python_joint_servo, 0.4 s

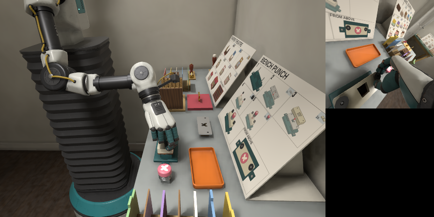R joints 5 27 86 -6 -74 66, 425 -495 70, 0 1 -100, 45 -89 0, 26, tips 15 27 124, 24 67 125, 6 68 125, -10 40 65, -22 39 59. Torso joints 451. Base. Camera 439 -998 460, -3 88 -47, 100 0 -7
arm.servo_j([0.082, 0.471, 1.508, -0.111, -1.300, 1.154])
arm.gripper.move(0.026)
arm.move_thumb(0.015, 0.027, 0.124)
arm.move_index(0.024, 0.067, 0.125)
arm.move_middle(0.006, 0.068, 0.125)
arm.move_ring(-0.010, 0.040, 0.065)
arm.move_little(-0.022, 0.039, 0.059)
torso.move(0.451)
base.move(0.000, 0.000, 0.000)

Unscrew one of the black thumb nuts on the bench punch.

arm.servo_j([0.438, 0.323, 1.070, -0.328, -1.720, 1.840])
arm.gripper.move(0.019)
arm.move_thumb(0.015, 0.031, 0.124)
arm.move_index(0.024, 0.064, 0.125)
arm.move_middle(0.006, 0.064, 0.125)
arm.move_ring(-0.010, 0.041, 0.066)
